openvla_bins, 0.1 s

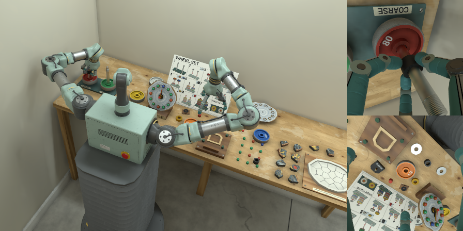R 184 -58 1650, -9 71 70, -98 -20 8, 142, tips 0 -82 147, 71 41 147, -71 41 147. L -539 -283 2076, -35 40 85, -93 -7 -35, 26, tips 0 25 146, 12 -7 142, -22 -11 147. Base. Camera 1409, 10 -71 -70

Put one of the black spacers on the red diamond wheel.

128 128 128 128 128 128 255 128 128 128 128 128 128 128 128 128 128 132 132 128 128 128 19 128 128 128 128 128 128 128 128 128 128 128 128
